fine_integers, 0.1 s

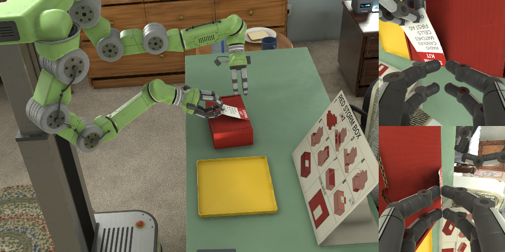R 546 29 121, 91 8 -40, 40 4 92, 0, tips 18 -8 146, 18 6 147, -18 7 146, -18 -6 146. L 632 102 135, 3 -59 -80, 5 80 -59, 5, tips 19 12 145, 18 -10 145, -18 -10 145, -18 12 145. Base. Camera 494 -1508 1172, -4 81 -59, 100 -1 -8
54576,2902,12116,14488,15881,10326,0,1828,-756,14620,1842,603,14654,-1842,722,14618,-1842,-637,14611,63183,10232,13542,603,29433,-9700,532,1861,1163,14521,1842,-969,14505,-1842,-1040,14496,-1842,1192,14516,0,0,0

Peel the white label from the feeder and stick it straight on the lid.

53947,2843,10716,15213,16646,9634,0,1827,-631,14511,1842,306,14542,-1842,475,14518,-1842,-357,14454,63086,5018,12058,1739,29803,-10353,1089,1862,1358,14673,1842,-1342,14690,-1842,-1362,14687,-1842,1408,14655,-22,-20,-3
